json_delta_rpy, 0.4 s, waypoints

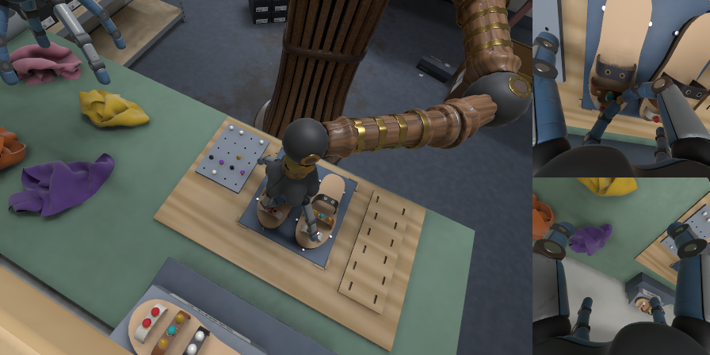R 555 -608 350, 28 1 -96, 47 87 14, 195, tips 0 -110 179, 109 0 179, 0 109 179, -109 0 179. L 692 -114 83, 1 0 -100, -64 77 0, 11, tips 0 15 162, 129 0 170, 0 -16 162, -129 0 170. Camera 945 -174 743, -42 0 -91, -13 99 6

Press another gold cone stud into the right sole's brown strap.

{"right": {"thumb": {"thumb_x": 0.0, "thumb_y": 0.1, "thumb_z": 0.0}, "middle": {"middle_x": 0.0, "middle_y": -0.1, "middle_z": 0.0}}, "left": {"position": {"x": 0.1, "y": 0.1, "z": -7.8}, "grip": 0.04, "thumb": {"thumb_x": 0.0, "thumb_y": -1.5, "thumb_z": -0.9}, "index": {"index_x": 0.5, "index_y": 0.0, "index_z": -0.2}, "middle": {"middle_x": 0.0, "middle_y": 2.2, "middle_z": -1.5}, "ring": {"ring_x": 0.4, "ring_y": 0.0, "ring_z": 0.2}}}
